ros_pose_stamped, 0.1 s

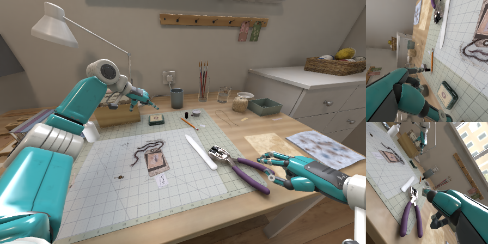R 358 -39 105, 20 27 -94, 57 75 34, 14, tips 33 52 59, 15 76 79, 3 76 82, -6 19 61, -14 22 64. L 416 375 125, 27 30 -92, -70 72 2, 56, tips 10 12 80, 15 -81 77, 4 -29 49, -7 -27 44, -14 -26 40. Camera 151 47 329, 71 43 -55, 52 -86 0
right_pose: {position: {x: 0.3583, y: -0.0386, z: 0.1053}, orientation: {x: 0.313, y: 0.934, z: 0.165, w: 0.054}}
right_gripper: {position: 0.0137}
right_thumb: {thumb_x: 0.0328, thumb_y: 0.0520, thumb_z: 0.0591}
right_index: {index_x: 0.0146, index_y: 0.0756, index_z: 0.0795}
right_middle: {middle_x: 0.0025, middle_y: 0.0757, middle_z: 0.0818}
right_ring: {ring_x: -0.0059, ring_y: 0.0185, ring_z: 0.0610}
right_little: {little_x: -0.0135, little_y: 0.0224, little_z: 0.0641}
left_pose: {position: {x: 0.4164, y: 0.3752, z: 0.1252}, orientation: {x: -0.365, y: 0.908, z: 0.089, w: 0.186}}
left_gripper: {position: 0.0565}
left_thumb: {thumb_x: 0.0099, thumb_y: 0.0116, thumb_z: 0.0797}
left_index: {index_x: 0.0149, index_y: -0.0808, index_z: 0.0766}
left_middle: {middle_x: 0.0041, middle_y: -0.0288, middle_z: 0.0491}
left_ring: {ring_x: -0.0067, ring_y: -0.0266, ring_z: 0.0443}
left_little: {little_x: -0.0140, little_y: -0.0257, little_z: 0.0402}

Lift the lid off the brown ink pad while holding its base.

right_pose: {position: {x: 0.3584, y: -0.0386, z: 0.1051}, orientation: {x: 0.313, y: 0.934, z: 0.165, w: 0.054}}
right_gripper: {position: 0.0135}
right_thumb: {thumb_x: 0.0334, thumb_y: 0.0520, thumb_z: 0.0589}
right_index: {index_x: 0.0149, index_y: 0.0764, index_z: 0.0791}
right_middle: {middle_x: 0.0026, middle_y: 0.0759, middle_z: 0.0817}
right_ring: {ring_x: -0.0059, ring_y: 0.0181, ring_z: 0.0555}
right_little: {little_x: -0.0111, little_y: 0.0220, little_z: 0.0612}
left_pose: {position: {x: 0.4342, y: 0.3816, z: 0.1091}, orientation: {x: -0.363, y: 0.902, z: 0.099, w: 0.212}}
left_thumb: {thumb_x: 0.0099, thumb_y: 0.0112, thumb_z: 0.0798}
left_index: {index_x: 0.0149, index_y: -0.0809, index_z: 0.0769}
left_middle: {middle_x: 0.0045, middle_y: -0.0291, middle_z: 0.0490}
left_ring: {ring_x: -0.0070, ring_y: -0.0267, ring_z: 0.0444}
left_little: {little_x: -0.0137, little_y: -0.0256, little_z: 0.0402}
